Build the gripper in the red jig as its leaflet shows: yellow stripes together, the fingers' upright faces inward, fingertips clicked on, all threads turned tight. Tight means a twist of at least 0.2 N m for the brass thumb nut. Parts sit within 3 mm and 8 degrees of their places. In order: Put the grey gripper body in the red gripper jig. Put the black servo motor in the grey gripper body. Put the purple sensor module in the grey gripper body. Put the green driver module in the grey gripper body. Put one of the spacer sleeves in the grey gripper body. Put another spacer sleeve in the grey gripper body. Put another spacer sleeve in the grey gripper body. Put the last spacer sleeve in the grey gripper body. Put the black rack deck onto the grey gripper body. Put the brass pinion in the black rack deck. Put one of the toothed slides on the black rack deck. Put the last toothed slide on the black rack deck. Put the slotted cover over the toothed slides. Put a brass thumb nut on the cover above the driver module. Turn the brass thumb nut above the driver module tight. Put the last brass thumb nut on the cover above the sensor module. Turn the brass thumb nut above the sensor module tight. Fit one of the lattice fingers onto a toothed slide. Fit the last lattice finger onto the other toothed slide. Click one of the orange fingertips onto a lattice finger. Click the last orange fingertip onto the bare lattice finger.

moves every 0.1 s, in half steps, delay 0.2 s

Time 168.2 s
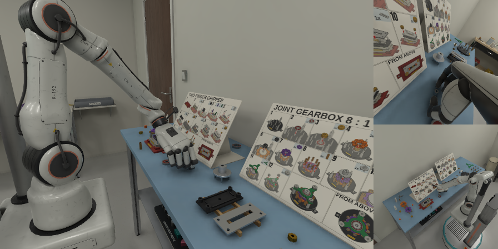C515 R496599437513599511566500425015t524541654i525593656m509562605r486557594l470555585e415471386

Rt500502500i500498500
Rt500508501i500492501
Rt500511501i501489501
Rt500509500i501490500
Rt500506500
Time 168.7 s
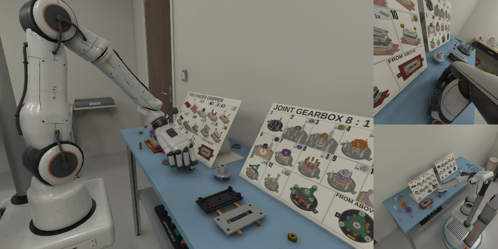C515 R496599437513599511566500425008t524546654i525588656m509562605r486557594l470555585e415471386

Rt500495499i500499499l501500499
Rt501497498i501497498m500500497r500501497l501500497
Rt501500498i501495497m500499495r500500496l501500496
Rt500505499i501493498r500500496
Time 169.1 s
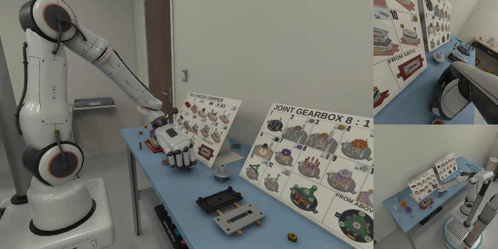C515 R496599437513599511566500425000t524551654i525582657m509562605r486557594l470555585e415471386

Rt500505499m500500495r500500496l501501496
Rt500505499i501495499m500500495r500500496
Rt500506498i501494498r500500496l501501497
Rm500500496r499501496l500501497
